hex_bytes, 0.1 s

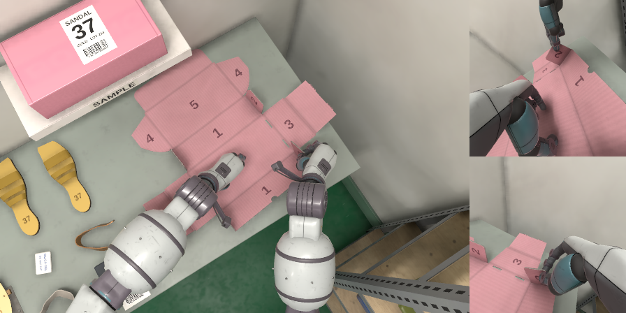R 204 1166 277, -18 95 24, 76 -2 65, 0, tips 33 56 150, 34 73 151, 8 45 90. L -23 1227 244, -9 99 10, -62 2 -79, 40, tips 23 -19 147, 21 -104 150, 9 -55 93. Base. Camera 1245, 0 97 24, 100 0 0

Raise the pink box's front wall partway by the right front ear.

8558067F9812723806FFF800800800800800800800800800800800800800800800B127F27F97FC800800800800800800800800800
